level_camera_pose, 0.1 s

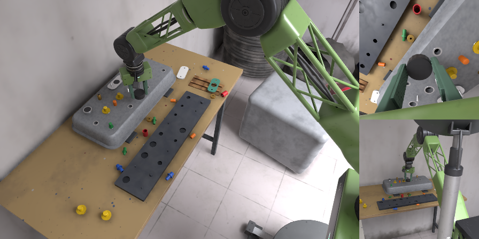R -160 795 778, 0 100 0, -92 0 -39, 44. Camera 933, 0 77 63, 100 0 0
R460699445500600500408500461044

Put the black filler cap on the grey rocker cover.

R444698441500600500413500451035
